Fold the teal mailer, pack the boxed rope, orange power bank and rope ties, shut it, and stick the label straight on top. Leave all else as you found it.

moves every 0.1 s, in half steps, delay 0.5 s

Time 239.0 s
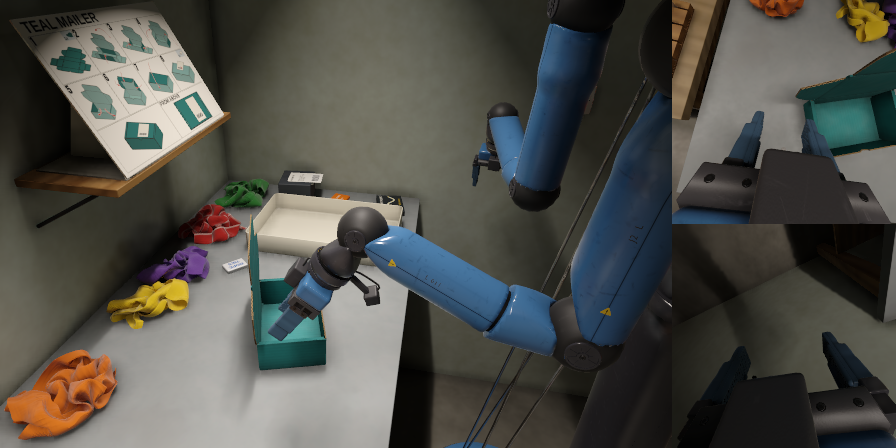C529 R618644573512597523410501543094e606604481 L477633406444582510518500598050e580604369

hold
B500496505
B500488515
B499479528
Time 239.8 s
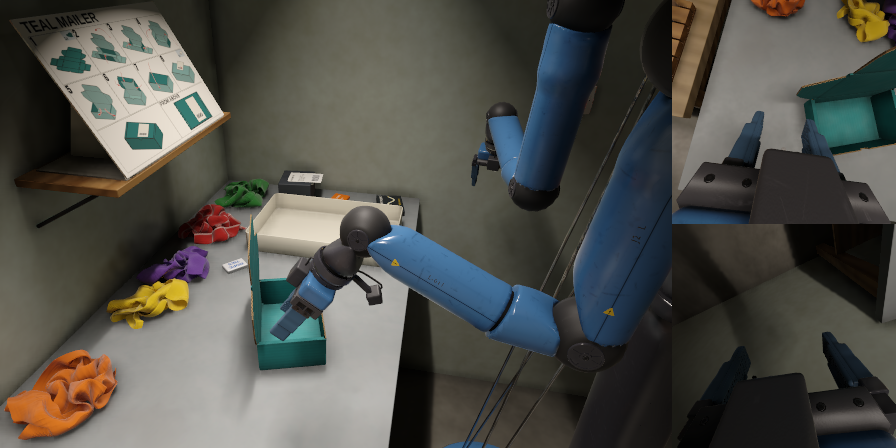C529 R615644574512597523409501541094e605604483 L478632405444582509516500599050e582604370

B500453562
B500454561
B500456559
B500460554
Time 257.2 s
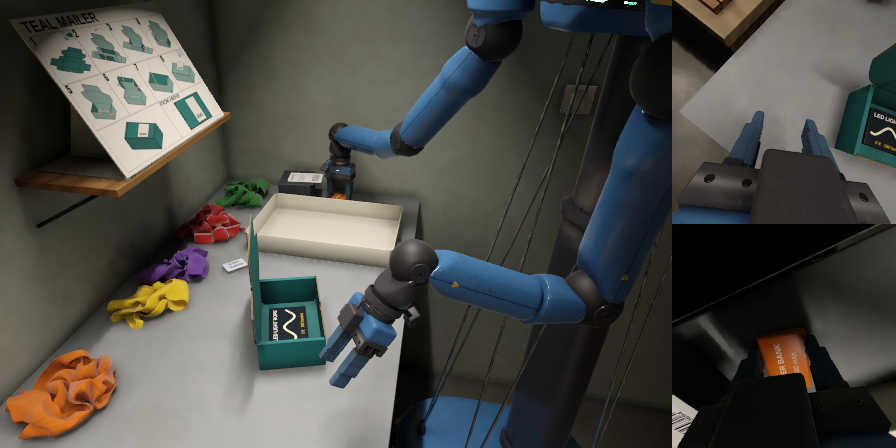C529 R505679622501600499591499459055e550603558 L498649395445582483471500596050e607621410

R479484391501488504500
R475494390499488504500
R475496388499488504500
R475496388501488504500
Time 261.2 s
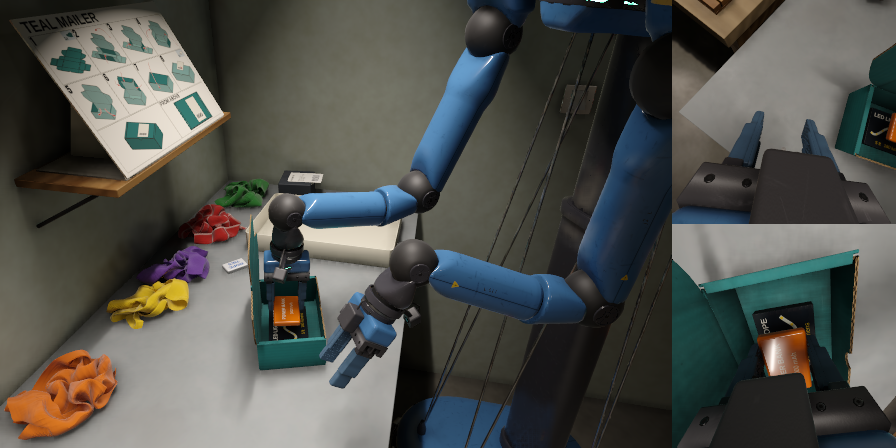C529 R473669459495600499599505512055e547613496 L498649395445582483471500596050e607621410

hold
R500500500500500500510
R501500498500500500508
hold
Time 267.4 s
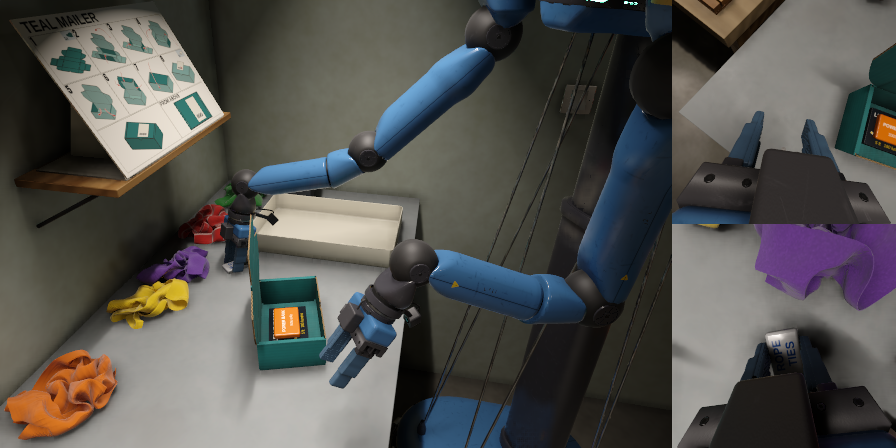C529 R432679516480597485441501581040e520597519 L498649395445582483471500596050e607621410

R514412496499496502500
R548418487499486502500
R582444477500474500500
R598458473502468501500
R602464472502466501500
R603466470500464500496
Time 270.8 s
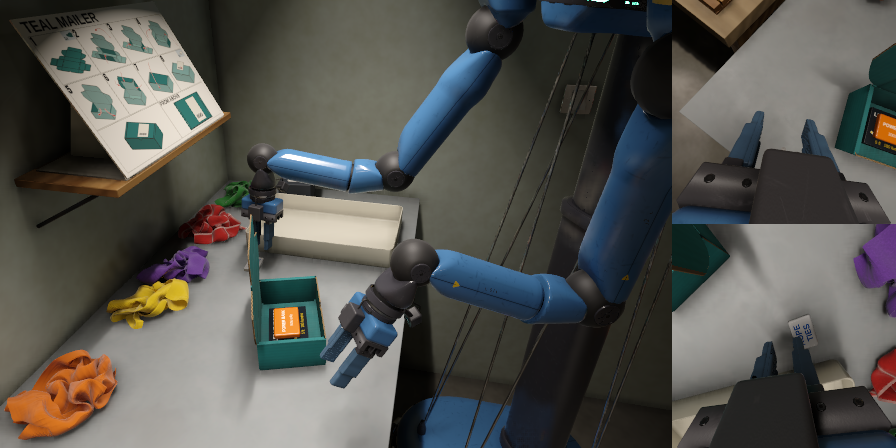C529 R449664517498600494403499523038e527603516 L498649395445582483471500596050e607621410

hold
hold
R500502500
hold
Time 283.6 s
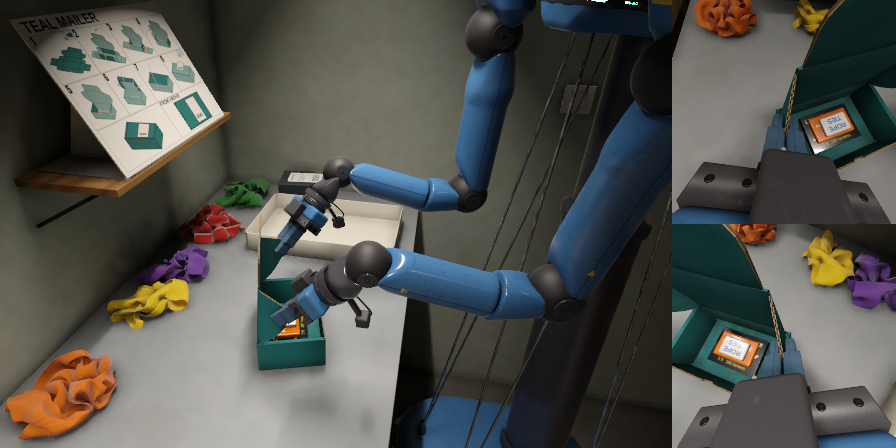C529 R467646482435568467452496588006e584621514 L474646426429568517527504596006e595619412

R516518501494506534500 L517520505497494532500
R518522503495500536500 L520522502496500534500
R516522503496498534500 L516524501496502534500
R514522502497500532500 L512524502497500532500
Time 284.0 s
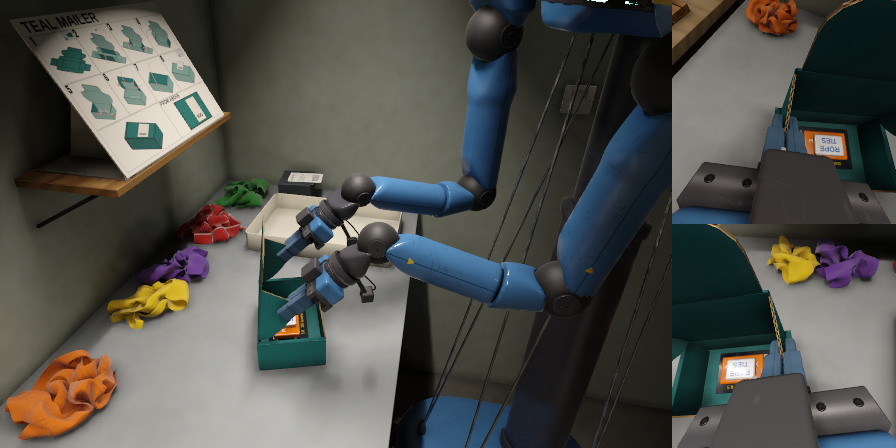C529 R469646478424564493490500600006e586621516 L475646430424564490487500599006e596619415

R510520501498500529500 L511522505496502528500
R507514498 L507516504497502516500
R502504499499498504500
hold
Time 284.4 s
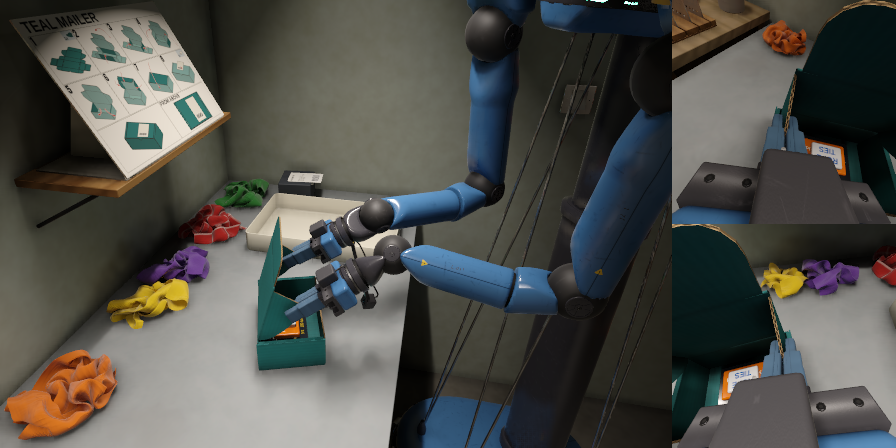C529 R472650478410543495496503600006e595620522 L478650431411543484481498598006e606621413

hold
L498502501501500498524
hold
hold
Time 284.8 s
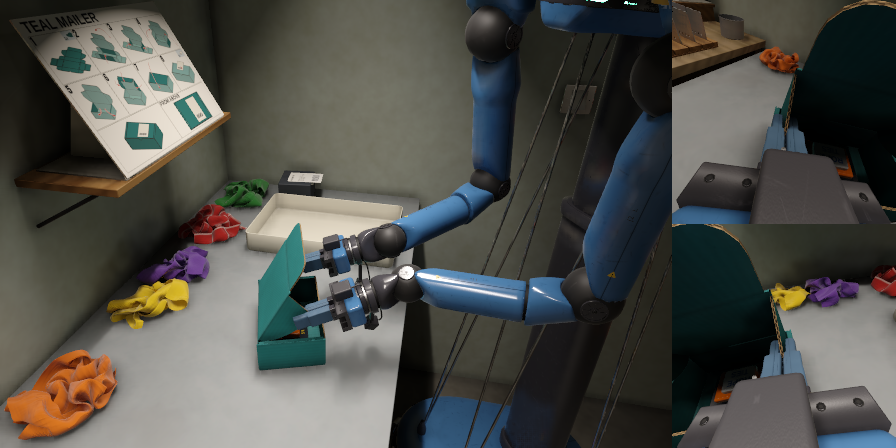C529 R475653478404527494494504600006e597619523 L480653431405527484482496598006e609621412

L500504500
hold
hold
L508494500498502499500
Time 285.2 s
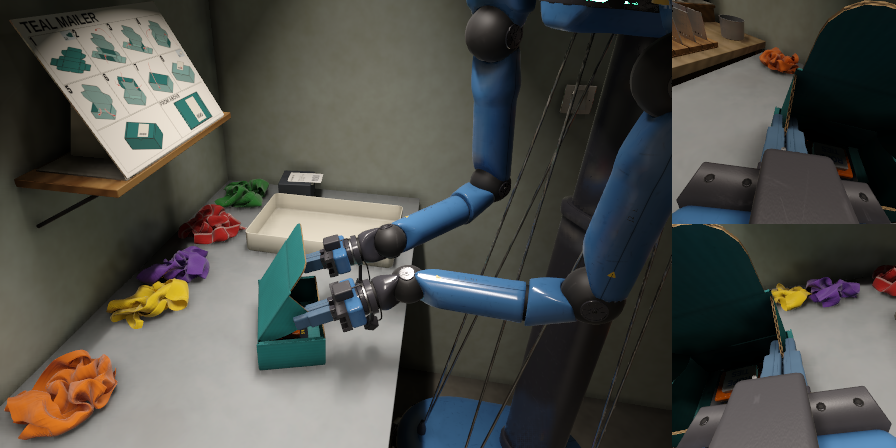C529 R475653478404527493494504600006e597619523 L480653431405527484482496598006e608621412

L542474498493502496500
L570454496488506490506
L560446495480512483500
L539446495471518477500
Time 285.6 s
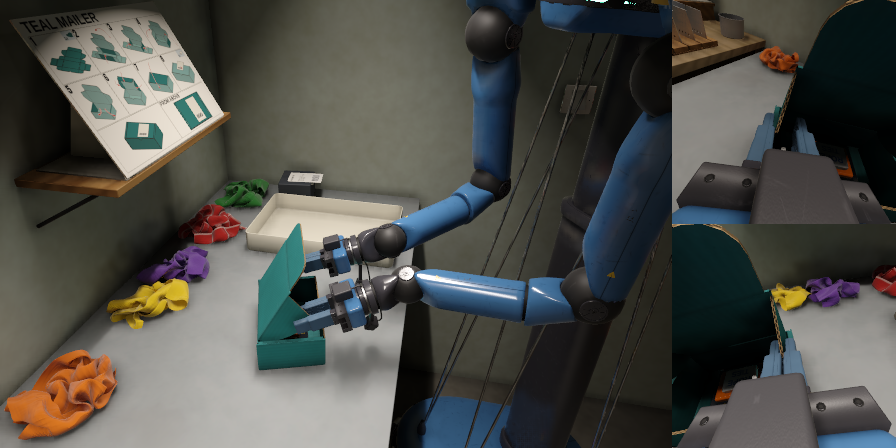C529 R475653478404527493494504600006e597619523 L480653432405528484482496598030e608621412

L528446496466522473506
L526442495461526469500
L526436495458528466505
L526434497456532466500
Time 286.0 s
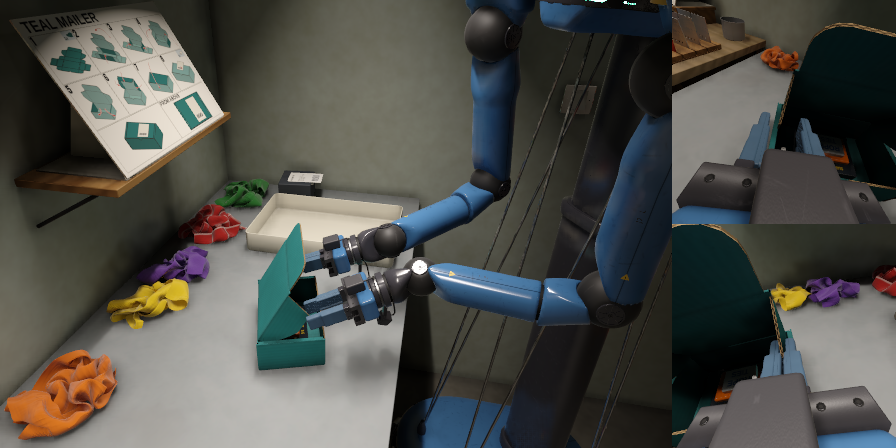C529 R475653478404527493494504600006e597619523 L490647431406532486486504599036e619621407

L518436501454534465500
L497442511455536463500
L472450525458538465500
L444462541461540469500
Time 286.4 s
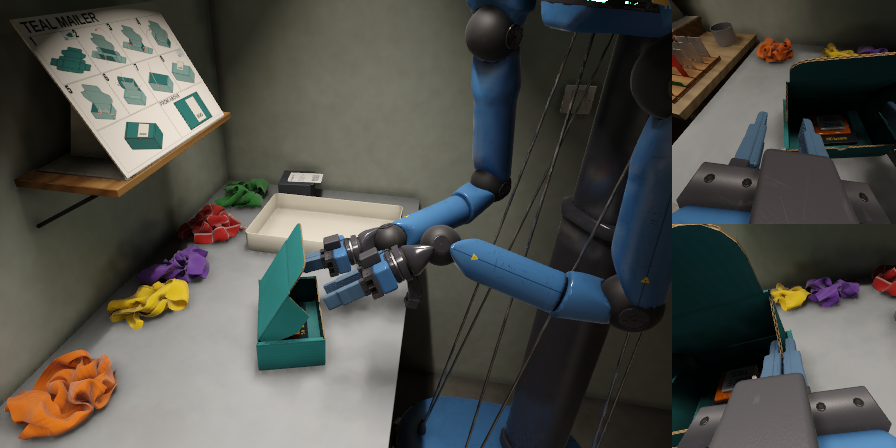C529 R475653478404527493494504600006e597619523 L497634430413549491507531595047e621621407

L426472553466542473503
L418478557469542472500
R498502499 L416480558471542472500
L416480556472540475500
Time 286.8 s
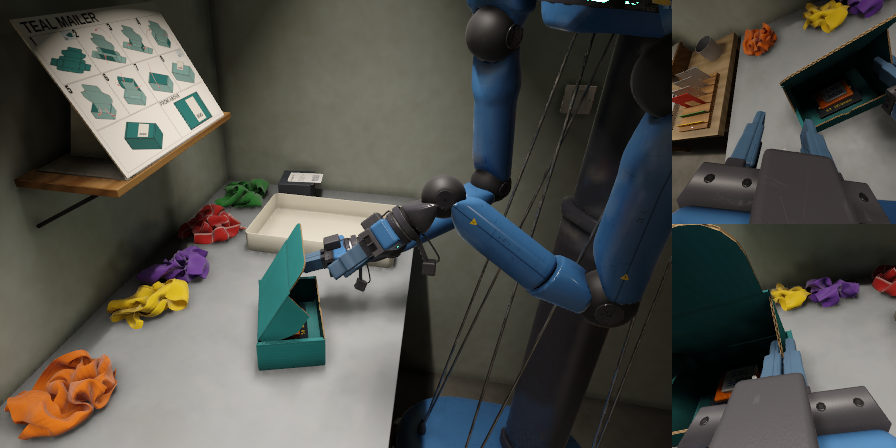C529 R475653478404527493494504600006e597619523 L499620432427568494542553574047e603621414

L424490552473538477500
L447532536482526484500
L476568518490514493500
L510556507496506499500
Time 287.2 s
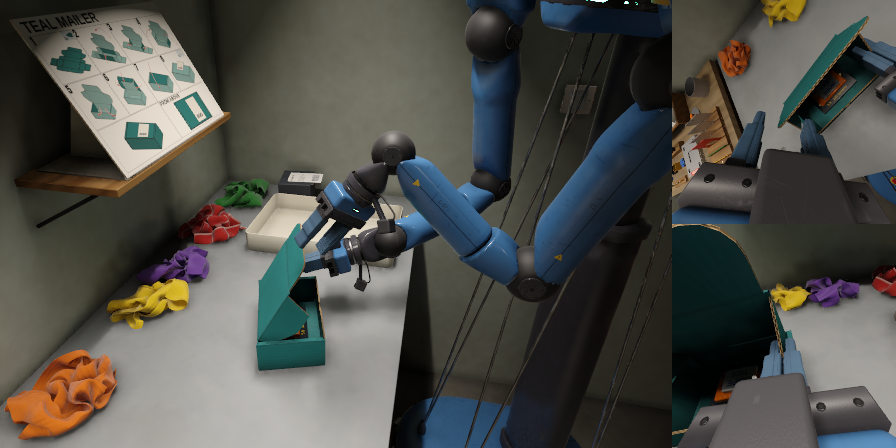C529 R475653478404527493494504600006e597619523 L483614443441581496573555541047e575612425

L537528503
L543520504
L536530505
L528540504
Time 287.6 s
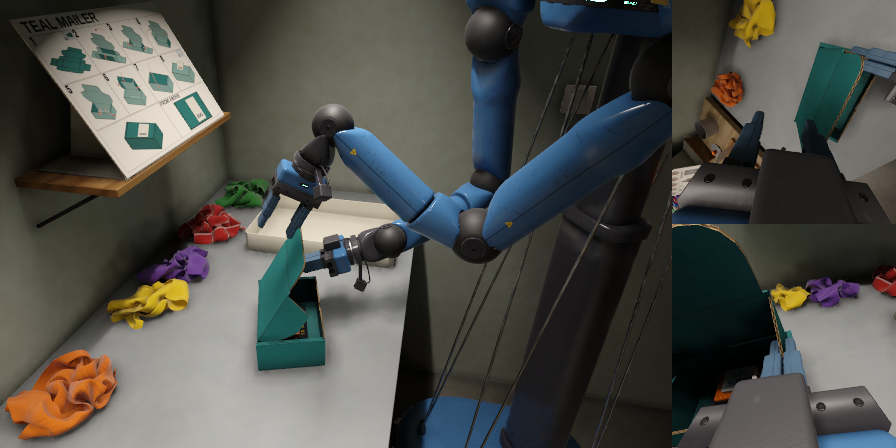C529 R475653478404527493494504600006e597619523 L469618453454588494587547513050e562603430

L522548503501500498489
L516552501
L511554499501500498491
L499552498
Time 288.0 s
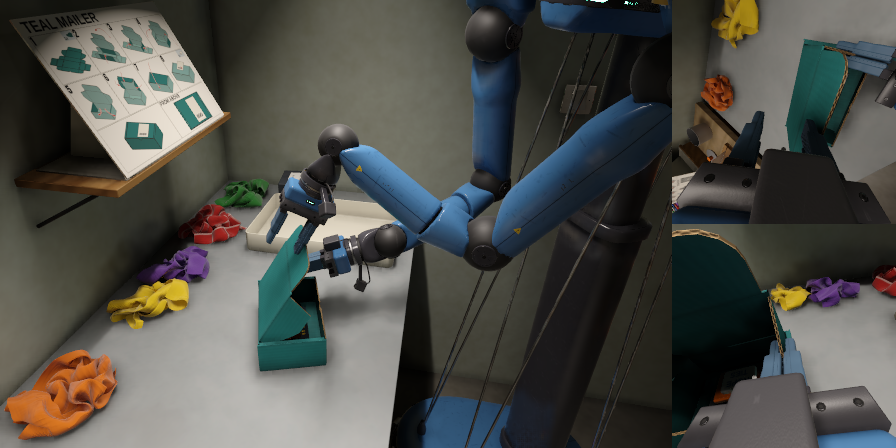C529 R475654478404527493494504600006e597619523 L475624454453588494587548511049e570608429

R498496499500502500500 L487546496
L490532497
hold
hold
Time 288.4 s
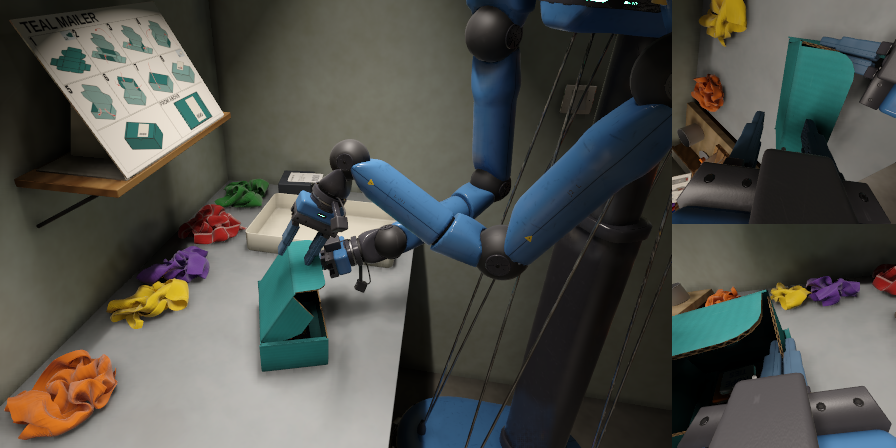C529 R475654478404527493494504600006e597619523 L479633455453588494587547511041e575611427

L498510499500500500500
hold
hold
L502504499
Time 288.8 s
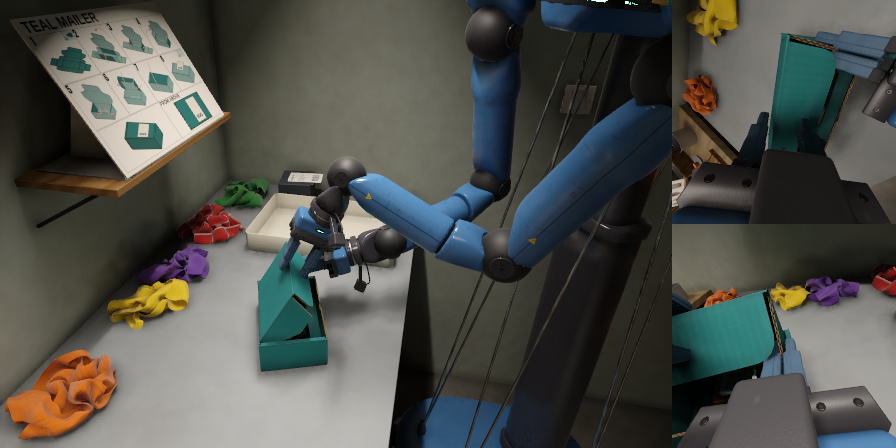C529 R475654478404527493494504600006e597619523 L478639455453588494588547511040e575611427

R500498500500500500524 L507498498500498500500
L509492498500496500500
R505498504501500498526 L509492497502496501500
R526486518502492492500 L507496498
R549474531503486489512
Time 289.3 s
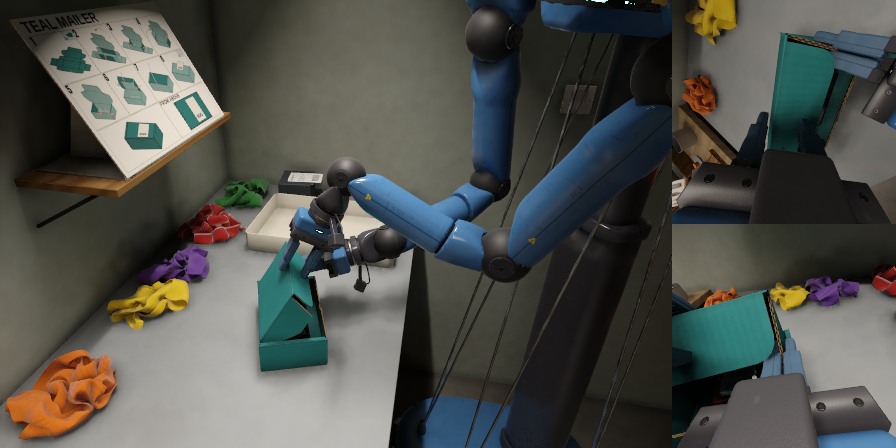C529 R474654478404528494494504600006e597619523 L478640455454588494588547511040e575611427

R542476534506486487500
R514486529507486485500
R492494525505488485500
R487496523507488485500
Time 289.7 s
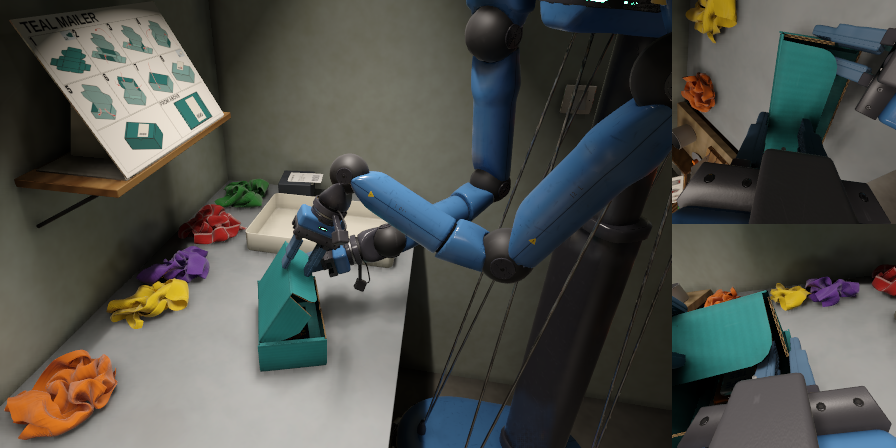C529 R475653479405529493493503600031e600618525 L480638455454588493587547513040e576612427

R489498524507488485500
R491498524505486485505 L499502498
R480496525509478484500
R467496526514468481500
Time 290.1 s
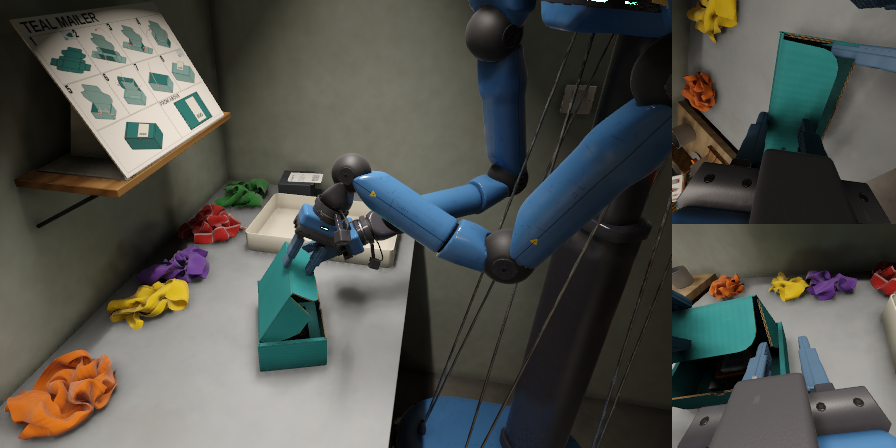C529 R482648486409539484483501599037e609616523 L480637455453588493587547513040e576612427

R455496524516460482509
R438498511519450491500
R424500496520440502504
R417502485520434508500
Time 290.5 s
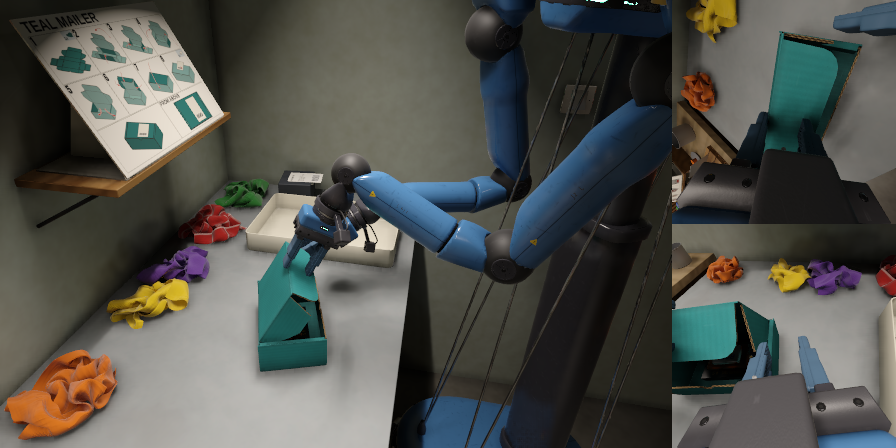C529 R479648492417551477473499596037e605618516 L480638455454588493587547513040e576612427

R415502483520432510504
R417504483520434510500
R419504484520436510504
R421504485520436510500
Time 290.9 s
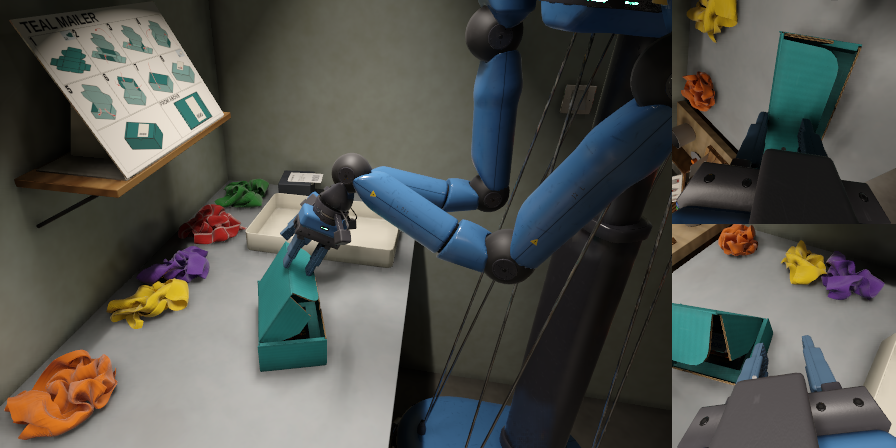C529 R467647495433561459442491581050e582621513 L480638455454588493587547513040e576612427

R424504483518438510511
R438514464516448509500
R451526441515458507512
R472538419509472505500
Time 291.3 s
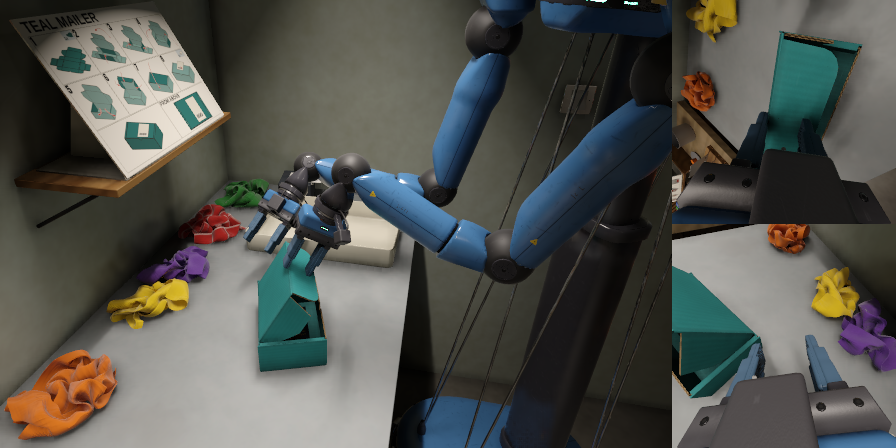C529 R449648492455565439412476540058e550616518 L480638455454588493587547513040e576612427

R495542405506488502512
R510550397
R513548395
R522542398
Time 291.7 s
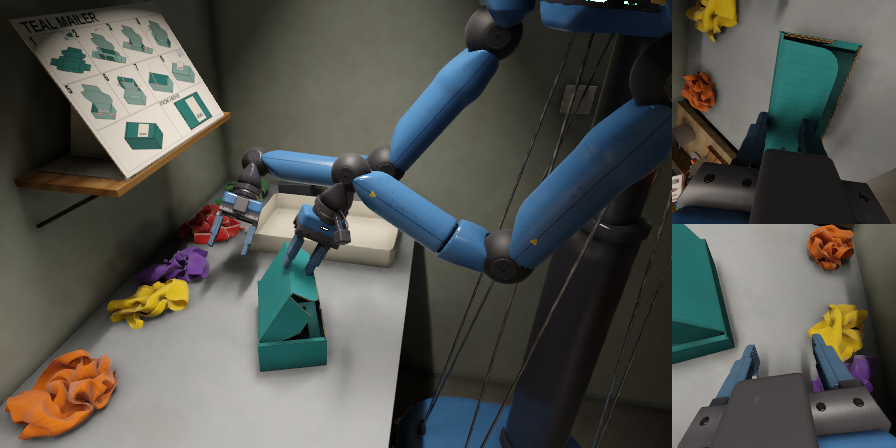C529 R433650485478570432406467496076e523600517 L480638455454588493587547513040e576612427

R534532402
R542520429
R543506467
R533500493
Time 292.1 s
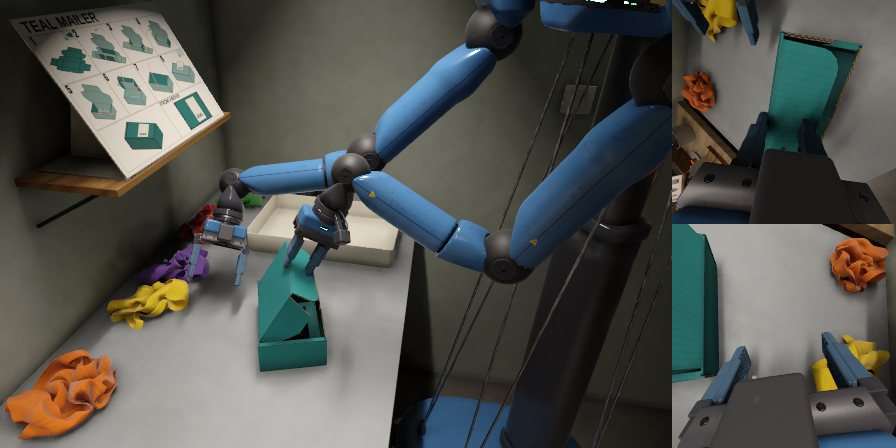C529 R432660464484572433407466486093e518596507 L480638455454588493587547513040e576612427

hold
hold
R500502500
hold
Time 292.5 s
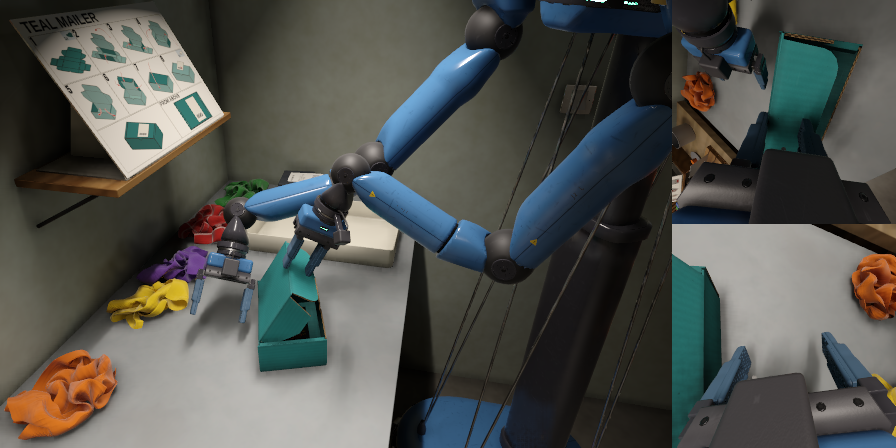C529 R440666446484573433407466486093e526601501 L480638454454588493587547513040e576612427

L499514498
L501532496500502500503
L506546495
L509550497500502500506
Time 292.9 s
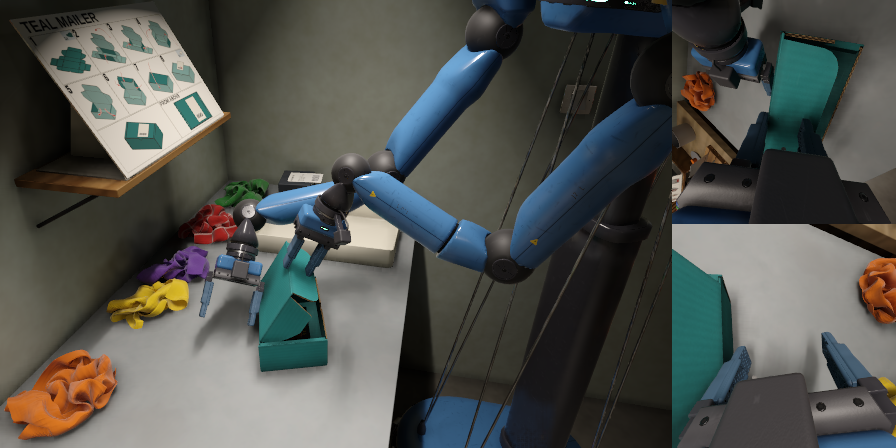C529 R443665446483572433407466486092e528603502 L480638454454588493587547513040e576612427

L511548499
L511546499498500499509
L506542500
L504538501500500500496
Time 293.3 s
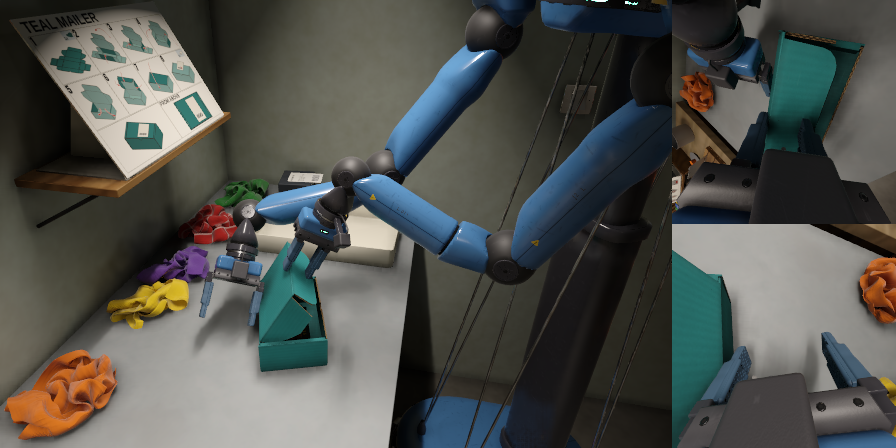C529 R443666446484572433407466486092e528603502 L480642454454588494588547512041e578613426

L504534501
L506532500500500500505
L506524500502500488506
L504514499503500468508
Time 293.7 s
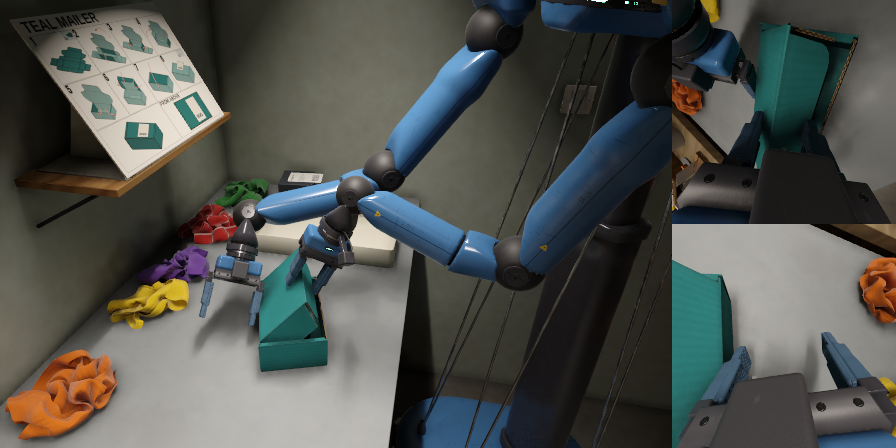C529 R443666446484572433407466486092e528603502 L483651454454588493588547512051e581614425

L502506499505500456500
L504504501506500452500
L504504501506500452500
L504508501506500452500
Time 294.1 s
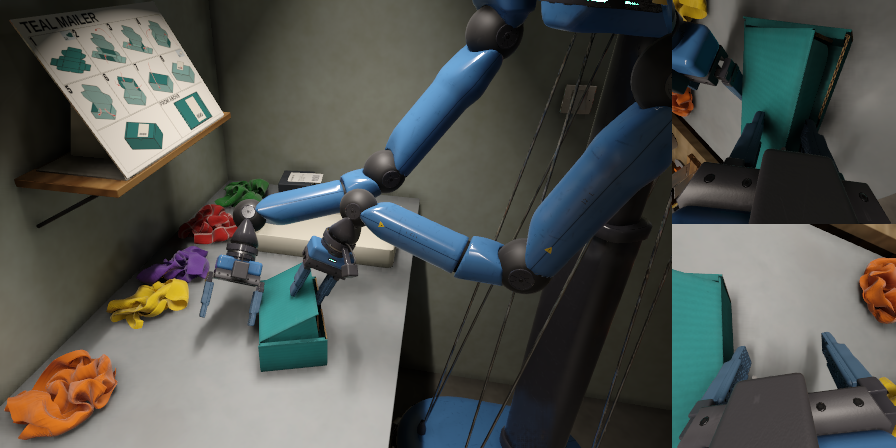C529 R443665446483572433407466486092e528603502 L484657454454589494588547512049e582615424

L504514501505500456500
L504520501505500464500
L502516501503500478500
L502508501
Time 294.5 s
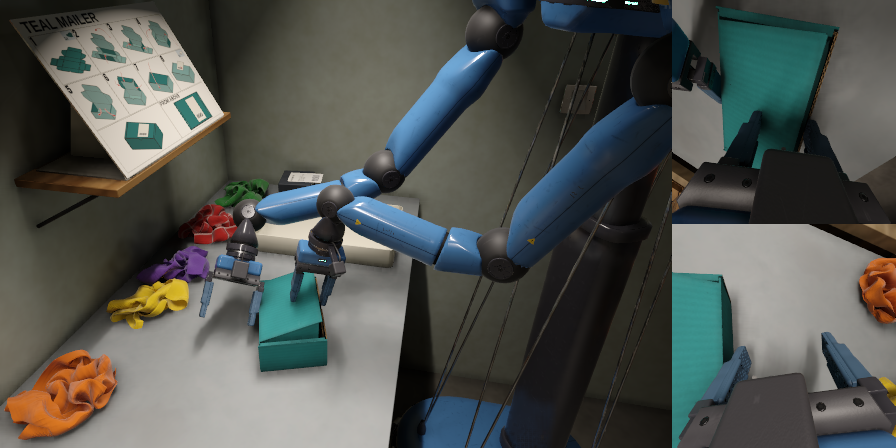C529 R443666446484572433407466486092e528603502 L485658455484599498598516513057e567607427

L502502501501500498500
hold
hold
R476476510499502502500 L498474499498500512500
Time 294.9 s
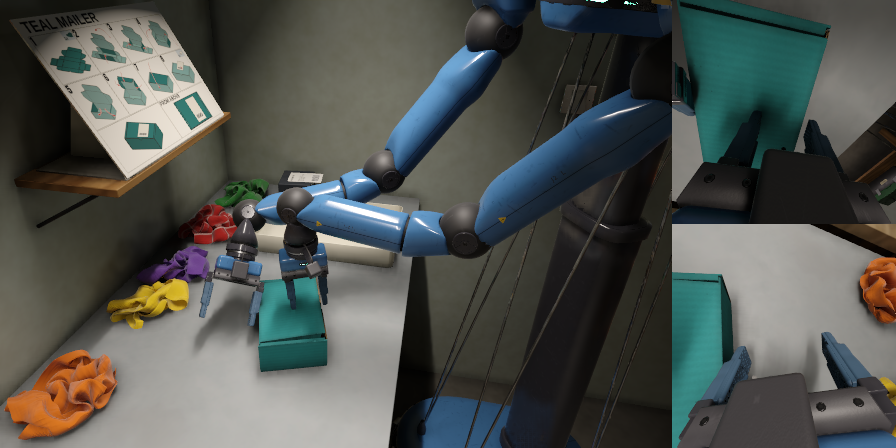C529 R443666446484572433407466486092e528603502 L486661455514599502598486513057e553597429

R454452522 L496446499497500524500
R462434530500502500500 L496434499497498530500
R482428532 L499436498498494529494
R492424533 L495452488500478521500
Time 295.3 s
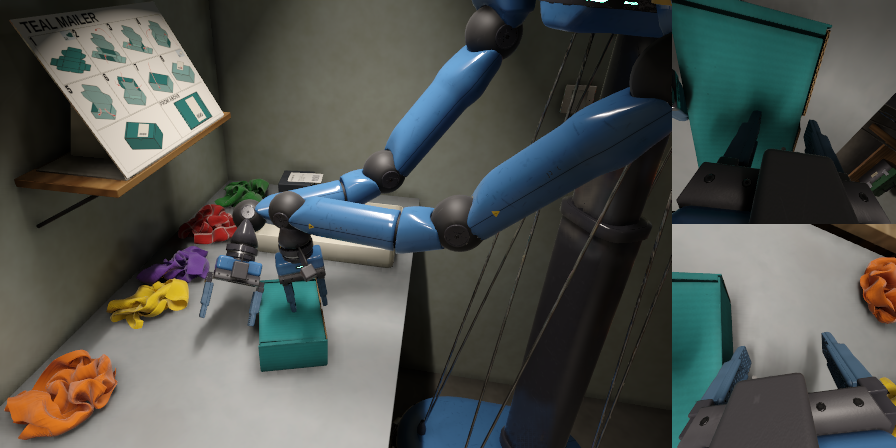C529 R443666446484572433407466486092e528603502 L486661455515599502598484513057e553596429

R495430538498504499497 L489472480505462510487
R511458562490520499500 L487486475510456503500
R528486586482538499500 L485494475511456499481
R541500598476546497500 L486496477509456497500
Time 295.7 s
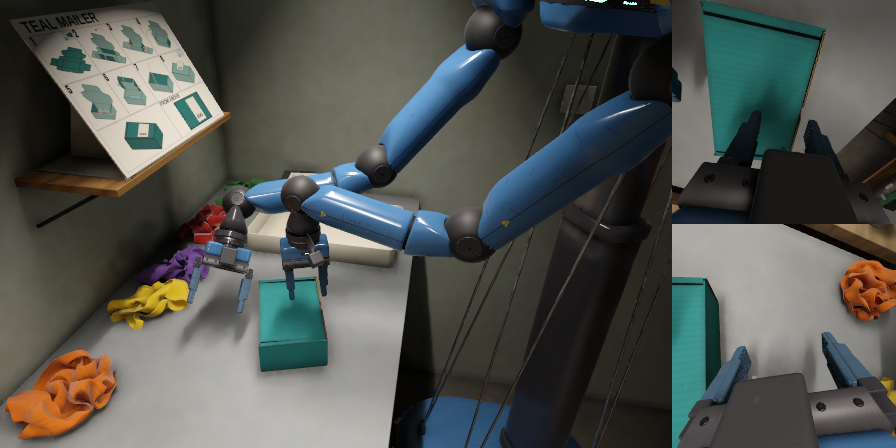C529 R435655451482572433407466487093e524600504 L485651454498600500599502515057e562604428

R544498603473546492490 L487494479509456497494
R546498604472548488500 L489494476511456499500
R545500601472548488495 L487494475511456499493
R543502601471548485500 L487496475511456497500
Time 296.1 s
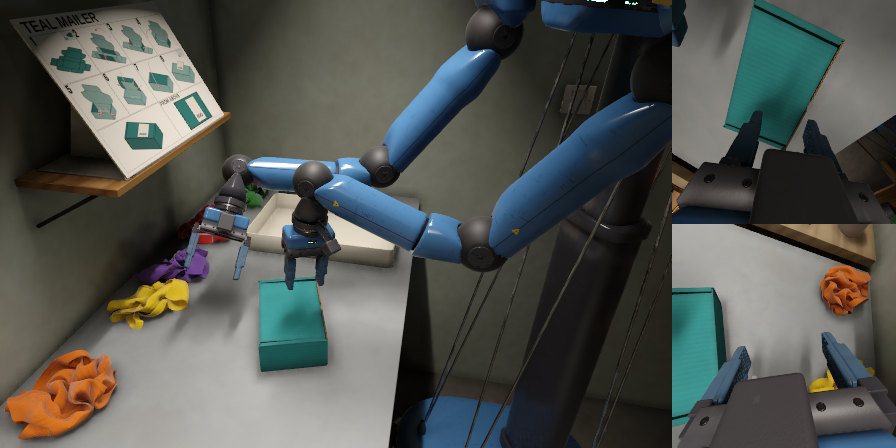C529 R436643462475569432406466499092e533608510 L483645450491600503591507542040e563605425

R540502602469548484496 L487496475511456497494
R542502604469548484500 L485496475509456497500
R542502604467548486495 L486494477509456497494
R542500604465550485500 L486494477511456499500
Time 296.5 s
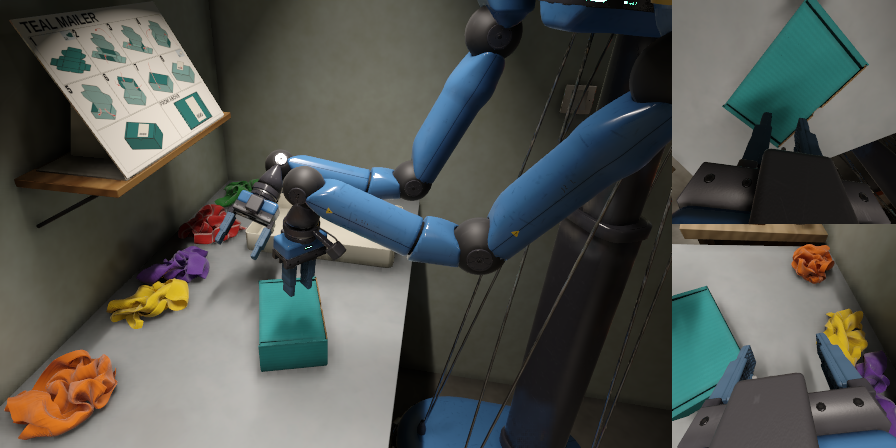C529 R446642485455558433411476539075e554617517 L480644445491599508571501570026e561604422

R544500605464550487495 L487496475511456499496
R544500605464550489500 L485496475509456497500
R541502606464550489495 L485496475509456497493
R540502608461550490500 L485496475511456499500
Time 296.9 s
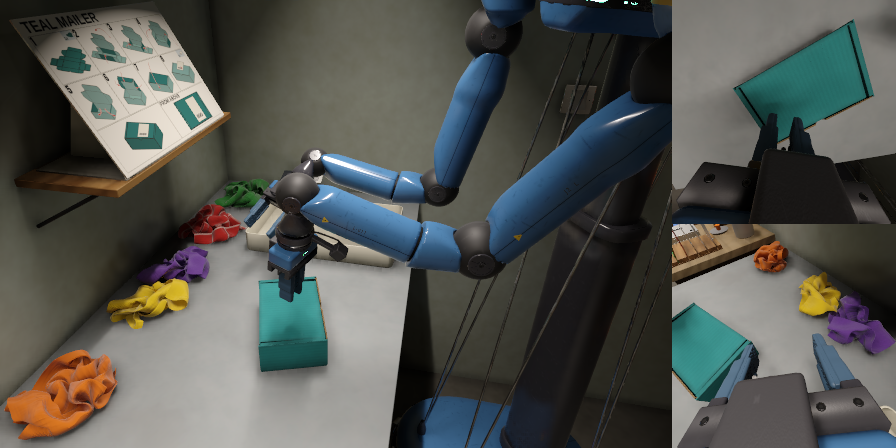C529 R455643508437550440430499572066e569620518 L477643439490599513544493590013e559604419

R542502609460550494495 L487496479511460499500
R544500609459548496500 L491496487506476500500
R545500608459548498496 L497498495
R544500609458548500500
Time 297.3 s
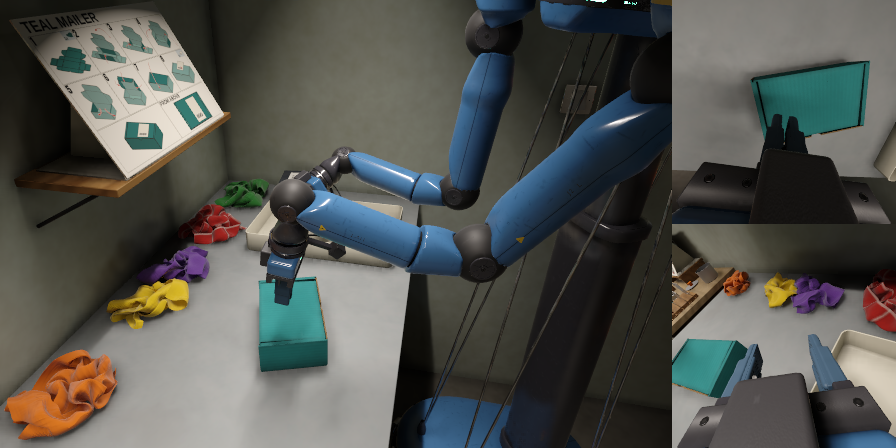C529 R465642532421542454463527589056e579621515 L474642434487598516511485598000e558603416

R544502611458546502495
R546502612459544504500
R546502610460542507495
R546502610460540509500
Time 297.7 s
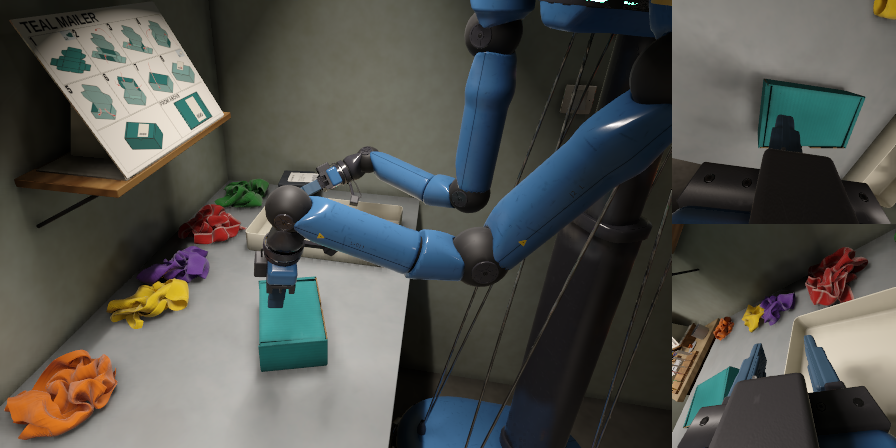C529 R474642556410534474497556583047e582621512 L471642430483597519487479597000e559603414

R546502610459538511495
R548500611459538513500
R549500609458536514495
R549500609459534517500
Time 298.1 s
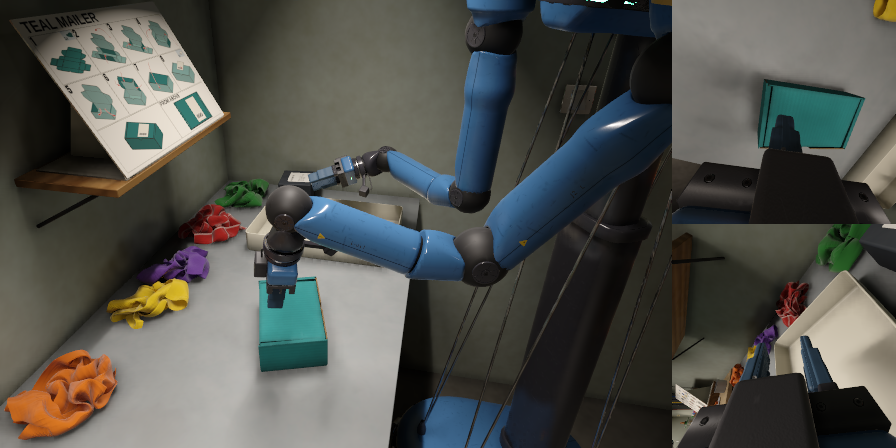C529 R485643580404527497520579558037e581621514 L471642430483597519487479597000e559603414

R545502601464530516500
R528502561478518510500
R509500519
hold
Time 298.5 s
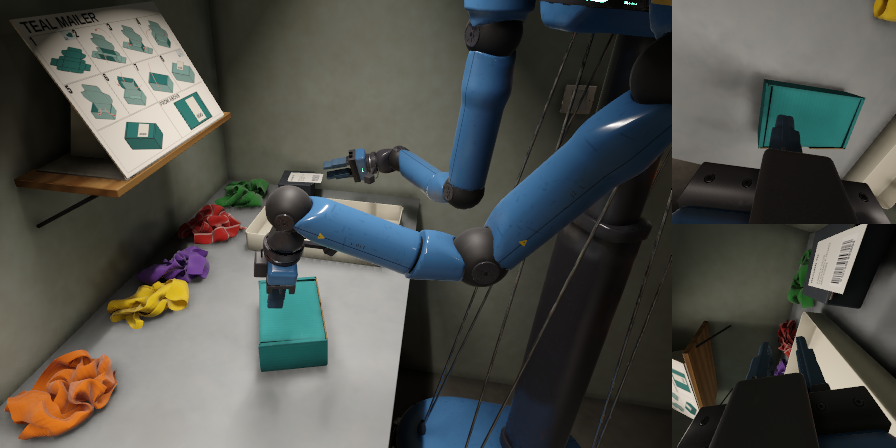C529 R495643604404521517524594523027e579621521 L471642430483597519488479597000e559603414

hold
hold
hold
R491534503
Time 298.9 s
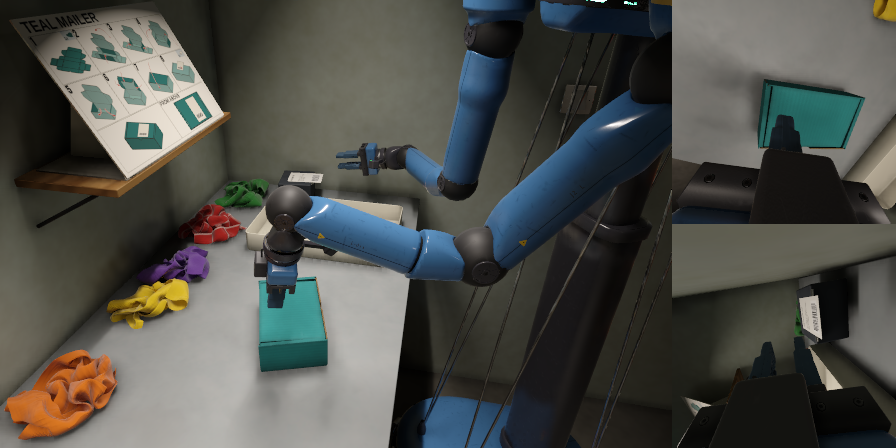C529 R503643621406516529517599498027e578620528 L471642430483597519488479597000e559603414

R479566506498500499500
R470574510
R463564512
R454542513
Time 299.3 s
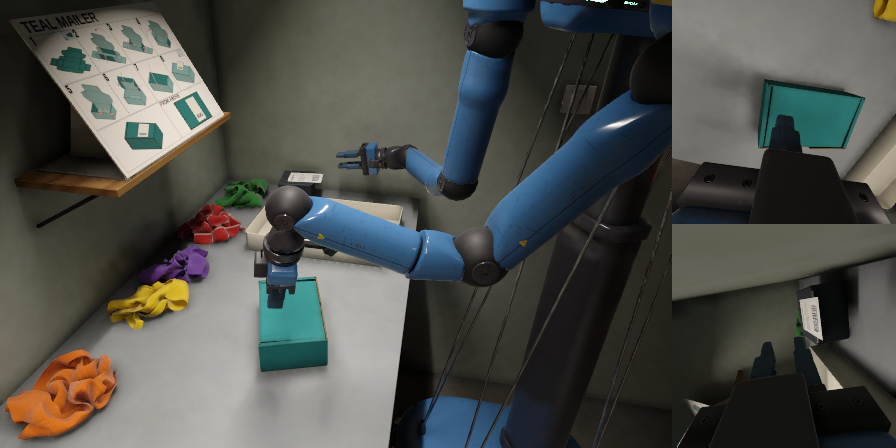C529 R503643621406517529517599498027e578620527 L471642430483597519488479597000e559603414

R451520517
R456506514
R466502509
R482500505
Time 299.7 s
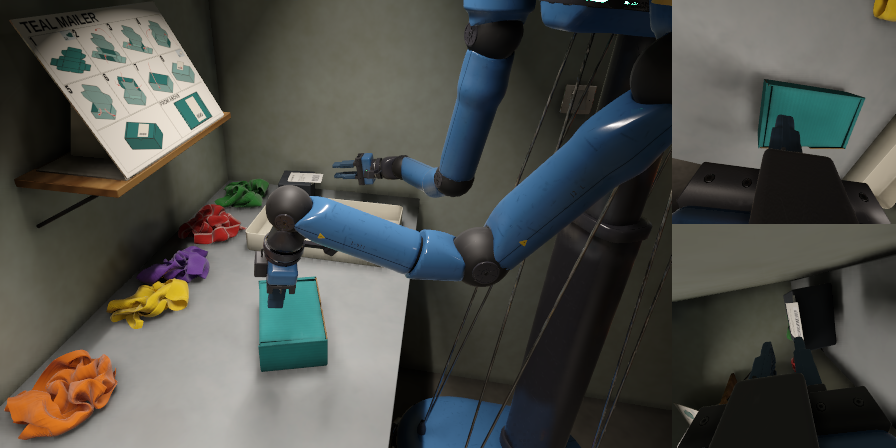C529 R498656623406517529517599497027e574618535 L471642430483597519488479597000e559603414

hold
hold
hold
hold
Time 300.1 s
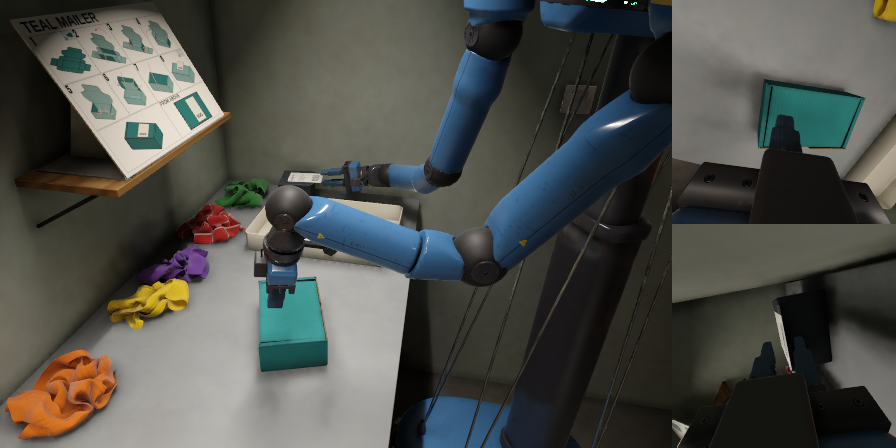C529 R488660626406517529517599497027e569616542 L471642430483597519488479597000e559603414

R502500501500500500473
hold
R500498500
hold
hold
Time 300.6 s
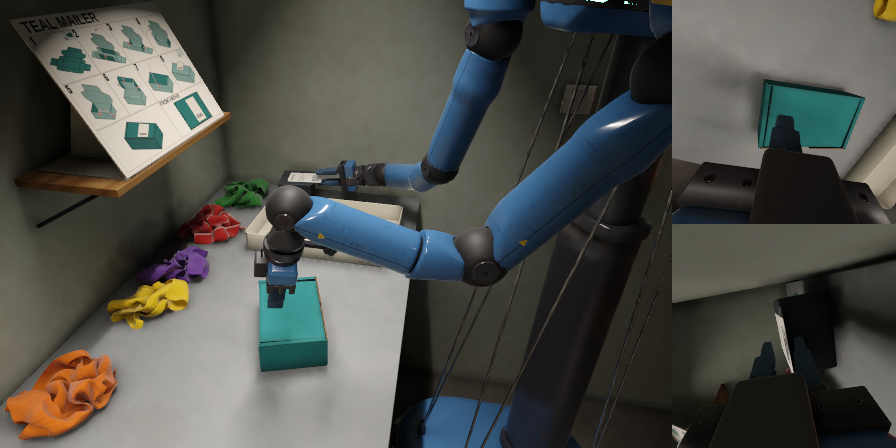C529 R486660626406517529517598498027e569616542 L471642430483597519488479597000e559603414

hold
hold
hold
hold
hold
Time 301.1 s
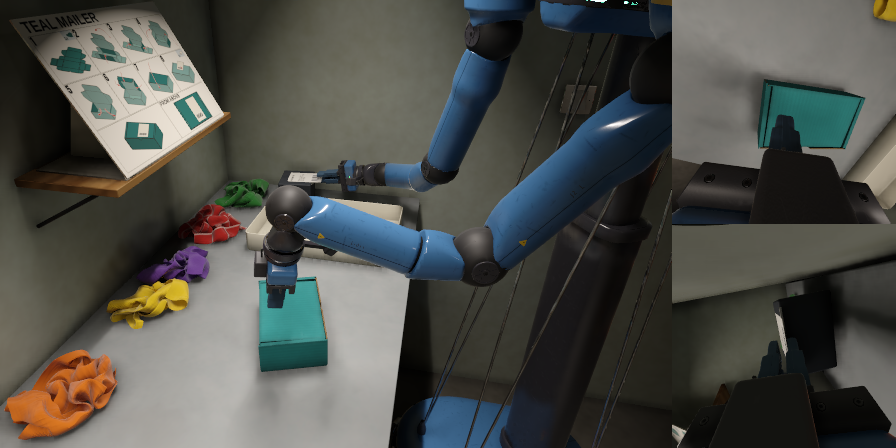C529 R486660626406517529517598498000e569616542 L471642430483597519488479597000e559603414

R502486499
R507470498
R509464497
R507464496
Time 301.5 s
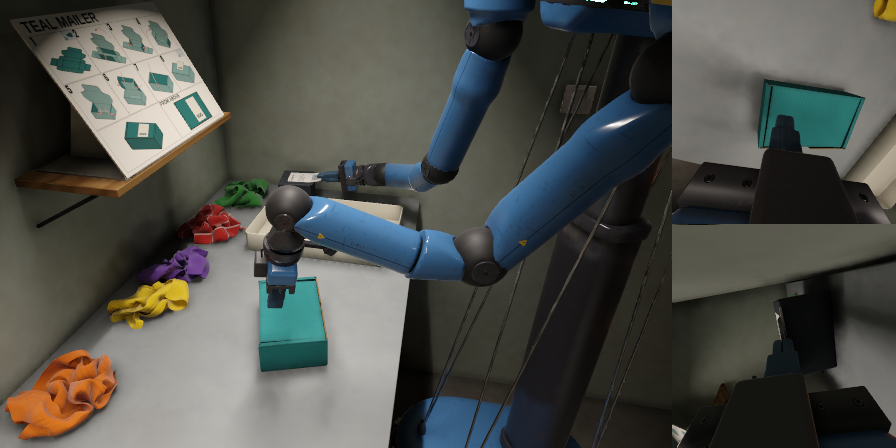C529 R486660626406517529517599498000e569616543 L471642430483597519488479597000e559603414

R514462494
R523456494
R525454493
R519456487
